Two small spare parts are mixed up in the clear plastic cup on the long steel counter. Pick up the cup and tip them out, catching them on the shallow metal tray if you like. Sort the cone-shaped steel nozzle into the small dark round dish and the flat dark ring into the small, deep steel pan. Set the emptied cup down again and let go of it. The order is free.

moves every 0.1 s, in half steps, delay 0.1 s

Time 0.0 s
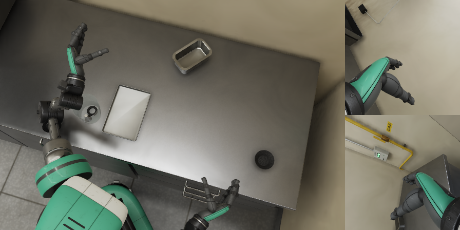C572 R540794287506487599596527498096t515488623i521606624m504606625r487607622l472604602e513841171 L432751400573483566568511427096t515512623i521394624m504394625r487393622l472396602e373835362

hold
Le488492497
Le472484493
Le467480493
Le468478491
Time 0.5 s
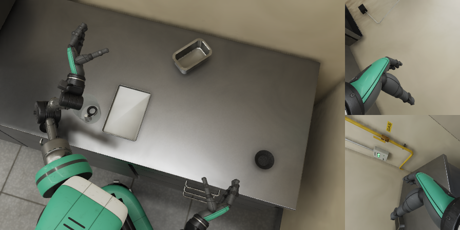C572 R540794287506487599596527498096t515488623i521606624m504606625r487607622l472604602e513841171 L432751400573483566568511427096t515512623i521394624m504394625r487393622l472396602e370834362

Le470478490
Le470478490
Le473480491
L502500499e476480491
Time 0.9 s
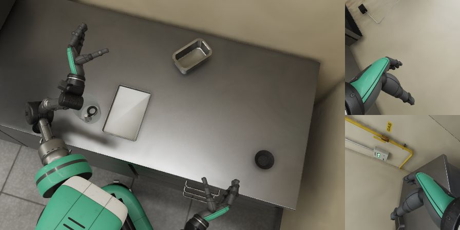C572 R540794287506487599596527498096t515488623i521606624m504606625r487607622l472604602e513841171 L432751400573483566568511427096t515512623i521394624m504394625r487393622l472396602e363829360

Le478480491
Le481484492
L500500500e480482490
Le480484490
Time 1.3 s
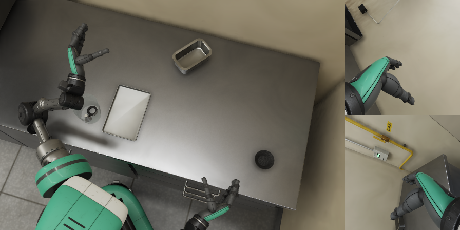C572 R540794287506487599596527498096t515488623i521606624m504606625r487607622l472604602e513842171 L432751399573483566568511427096t515512623i521394624m504394625r487393622l472396602e359825358

Le483482491
Le483484491
Le482480489
Le482482489
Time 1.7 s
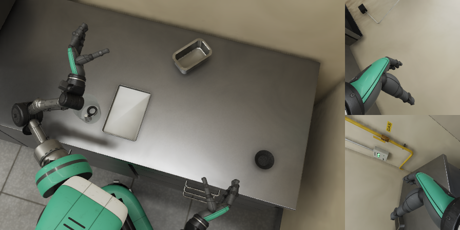C572 R540794287506487599596527498096t515488623i521606624m504606625r487607622l472604602e513842171 L432751400573483566568511428096t515512623i521394624m504394625r487393622l472396602e355822356

L500502500e486484491
L500500500e491492494
hold
hold
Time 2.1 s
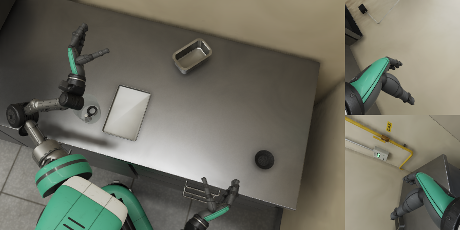C572 R540794287506487599596527498096t515488623i521606624m504606625r487607622l472604602e513841171 L432751400573483566568511428096t515512623i521394624m504394625r487393622l472396602e352818354

hold
Lt500501500i500498500
Lt500507497i500492496m500495498r500498499
Lt498515492i500486492m500487492r500491495l499495497
Lt500520488i500480487m500484489r500488492l499491494
Lt499518487i500481485m500484488r500480485l498484486
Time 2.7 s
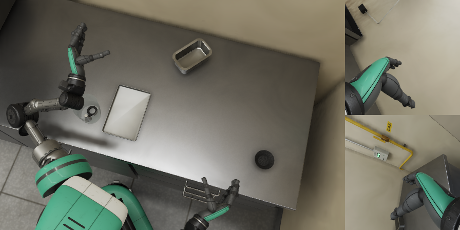C572 R540794287506487599596527498096t515488623i521606624m504606625r487607622l472604602e513841171 L432751400573483566568511428096t514522619i521387621m504386621r487388619l471393601e352818354

Lt501511490i500488489m500491492l498484485
Li500494493m500491493r500490492
Lm500495496r500495496
Lt500500499l500497496
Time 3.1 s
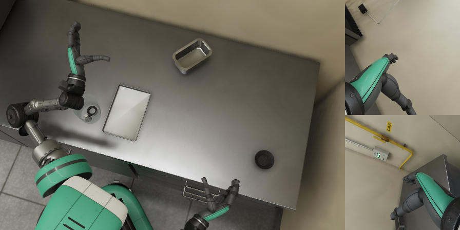C572 R540794287506487599596527498096t515488623i521606624m504606625r487607622l472604602e513841171 L432751400573483566568511428096t515536607i521371608m504372610r487371606l469377586e352818354

L498502511498504504500t500498502m501500500r500503503l501502502
L494506532496510508500t500495504i500503503m500503502l501502502
L489514558492518513500t500498502i500502502m500502502r500502502
L486520581491526517500t500496503i500502502m500501501r500501501
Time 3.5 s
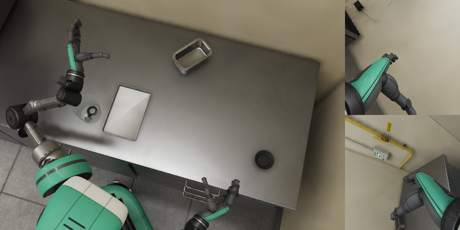C572 R540794287506487599596527498096t515488623i521606624m504606625r487607622l472604602e513841171 L432752404577488563564512424096t515533609i521372608m504371609r487373608l471380589e351820353

L487528595490530520500t500488507i500507503m500504501e479516479
L490536603490532520500t500499500i500501501m500501501e488504487
L496546604492534519500t500495503i500504503m500503502e494496495
L496552601492534516500t500506496i500498499m500499501e504496505
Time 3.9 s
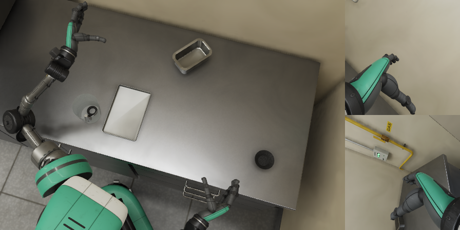C572 R540794287506487599596527498096t515488623i521606624m504606625r487607622l472604602e513842171 L430760424590503544543514411096t515527613i521376611m504374611r487373608l471380590e347823349

L498562597494534515500t500500501i500501500e518500517
L502568592494536512500t500505497i500498499
L503578583496538511500
L500588570497538510500
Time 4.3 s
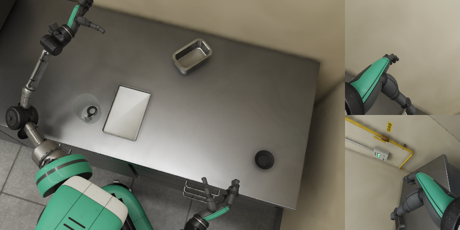C572 R540794287506487599596527498096t515488623i521606624m504606625r487607622l472604602e513841171 L431774443597515519517512402096t515530612i521375611m504373612r487373608l471380590e350822352

L494594552499538506500
L486602531498538504500
L476602505498536504500
L468598481500532503500
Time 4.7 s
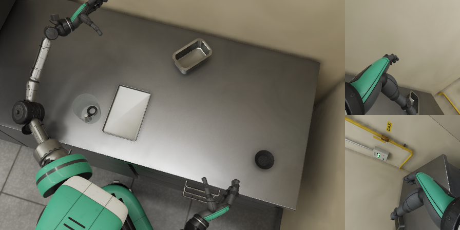C572 R540794287506487599596527498096t515488623i521606624m504606625r487607622l472604602e513841171 L429795451598519491488511401096t515532610i521374611m504373612r487373608l471380590e356822356

R499498498 L461590462498528501500
L456582445497526500500e475536471
L453574435496522501500
L448566429497520502500
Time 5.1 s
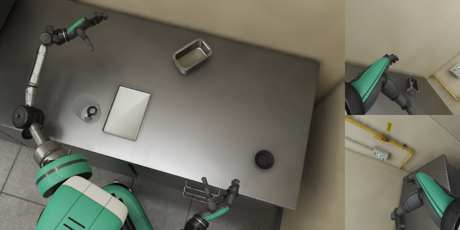C572 R540794287506487599596527498096t515488623i521606624m504606625r487607622l472604602e513841171 L421814441594519471469510405096t515532610i521374611m504373612r487373608l471380589e353828353

L448560424497518502500
L447556420496516501500e465540444
L444550417496514501500e464534439
L443546415496514501500e468532434
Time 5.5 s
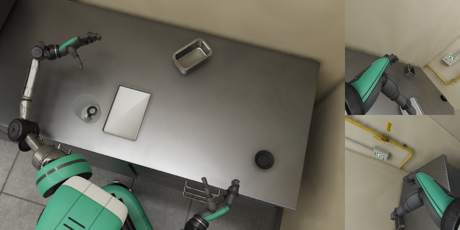C572 R540794287506487599596527498096t515488623i521606624m504606625r487607622l472604602e513841171 L410827424590518460458507409096t515532610i521374611m504373612r487373608l471380589e346838342

L443540412496514501500e472530433
L443540412493512500500e475528431
L442538414493510500500e476522428
L442536414494510502500e478516429
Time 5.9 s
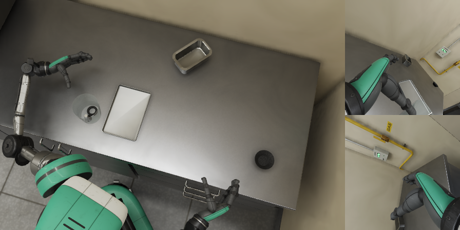C572 R540794287506487599596527498096t515488623i521606624m504606625r487607622l472604602e513841171 L398836406586516452451504413096t515532610i521374611m504373612r487373608l471380589e340845328

L444530417496510501500e484514432
L452526426496508501500e488510441
L461522442496506501500e492506453
L473514458497506502500
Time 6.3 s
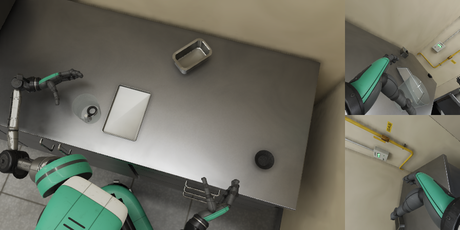C572 R540794287506487599596527498096t515488623i521606624m504606625r487607622l472604602e513841171 L387842389584514447446501416096t515532610i521374611m504373612r487373608l471380589e336848313

L483508475498504501500
hold
L499500498
hold
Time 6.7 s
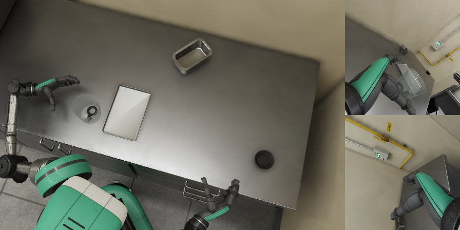C572 R540794287506487599596527498096t515488623i521606624m504606625r487607622l472604602e513841171 L384844384583514445445500417096t515532610i521374611m504373612r487373608l471380589e336849308

hold
L514508492t500499501m500501500r500502501l500499500
L531520484t500495504i500503502m500502501
L547530479t500499501i500501500m500501500
L555534476t500495503i500504502m500502501
